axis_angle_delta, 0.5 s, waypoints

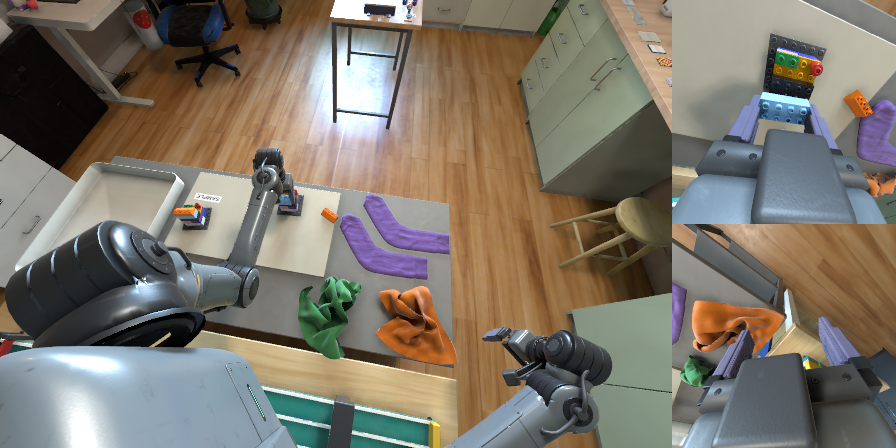R 530 -210 194, 0 0 -100, 0 -100 0, 94. L 337 564 112, 0 0 -100, 78 -63 0, 62. Base. Head 53 64. Camera 197 50 910, 26 35 -90, 80 -60 0

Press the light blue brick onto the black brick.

right position: 0.0 0.0 0.0
left position: 1.6 0.7 -0.9; rotation: 0.00 0.00 -1.00 2.5; gripper: 5.2
base: 0.0 0.0 0.0
